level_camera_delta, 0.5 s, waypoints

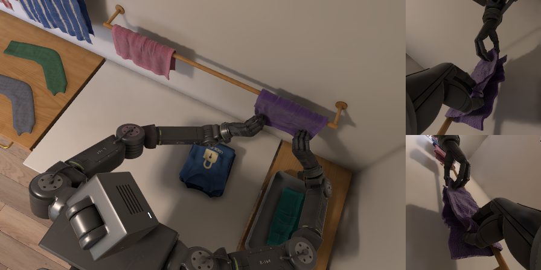R 418 931 455, 12 -22 97, -85 -52 -2, 12, tips 13 26 105, 18 51 106, 4 51 105, -11 51 102, -23 53 92. L 281 943 518, 73 -27 62, -44 51 74, 13, tips 13 -26 105, 18 -51 106, 3 -51 105, -10 -52 102, -23 -53 92. Base. Camera 1999, 7 90 43, 100 -8 0

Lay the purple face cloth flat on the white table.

R503502499500500500488t503531486i499482492m500491496r500493500l500493500 L497502502500500500487t503469485i499518493m501510496r500507500l500506500 B500500500
